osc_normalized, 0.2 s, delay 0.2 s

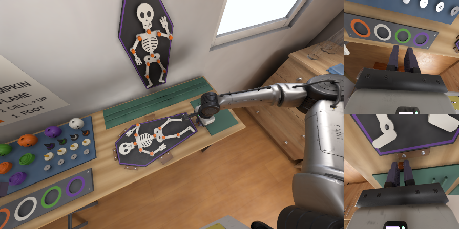R 427 -255 21, 0 0 -100, 100 10 0, 13. L 358 481 179, 0 0 -100, 9 -100 0, 18. Camera 222 -21 584, 46 -16 -87, -32 -95 0

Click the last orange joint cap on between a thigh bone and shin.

[0.096, 0.212, 0.096, -0.001, -0.003, -0.196, 1.00, 0.000, 0.000, 0.000, 0.000, 0.000, 0.000, 0.62]
